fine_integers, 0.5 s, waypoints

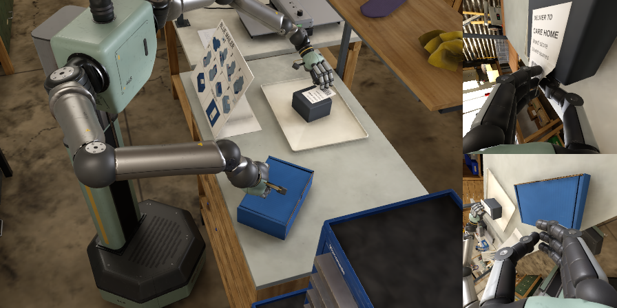R 606 -160 219, 6 61 -79, -8 -78 -62, 0, tips 0 -9 145, 23 3 146, 0 6 147, -23 3 146. L 657 524 91, 66 -53 -52, -41 32 -85, 0, tips 0 8 145, 23 -5 146, 0 -7 147, -23 -6 145. Base. Camera 828 -1004 1225, -25 65 -72, 94 35 -1
60604,-16027,21864,-24747,1320,-444,0,0,-881,14459,2303,274,14601,0,553,14744,-2303,296,14633,65670,52374,9075,-10573,21860,-12256,0,0,759,14520,2303,-515,14610,0,-718,14737,-2303,-622,14544,0,0,0

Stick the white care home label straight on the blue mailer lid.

60547,-16066,21868,-24734,1319,-444,56,0,-671,14349,2303,287,14599,0,353,14688,-2303,260,14617,65968,51954,11397,-10575,21846,-12259,0,0,151,14195,2303,-319,14576,0,37,14506,-2303,-604,14516,5,3,-3
